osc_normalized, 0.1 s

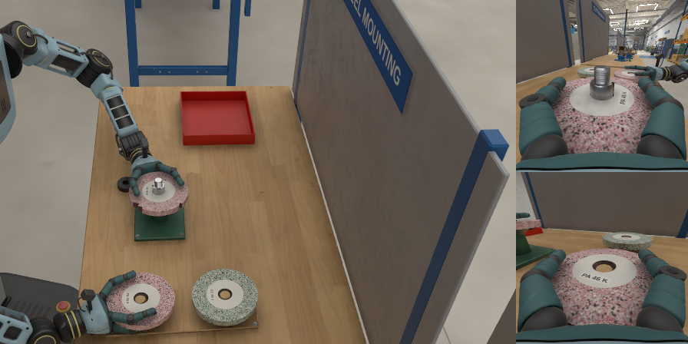R 578 -270 53, 76 66 1, 66 -76 0, 98, tips 19 -57 131, 19 57 131, -19 57 132, -19 -57 132. L 528 25 101, 58 -81 5, -81 -58 0, 98, tips 19 57 131, 19 -57 131, -19 -57 131, -19 57 131. Base. Camera 917 -1114 1199, -9 76 -65, 98 19 8

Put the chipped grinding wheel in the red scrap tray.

[-0.003, 0.024, 0.067, 0.016, -0.021, 0.013, -0.76, 0.000, 0.000, 0.000, 0.000, 0.000, 0.000, 0.000, 0.000, 0.000, 0.000, 0.004, -0.007, -0.001, 0.000, 0.047, 0.000, 0.000, 0.000, -0.75, 0.000, 0.000, 0.000, 0.000, 0.000, 0.000, 0.000, 0.000, 0.000, 0.000, 0.000, 0.000, 0.000, 0.000, 0.000]
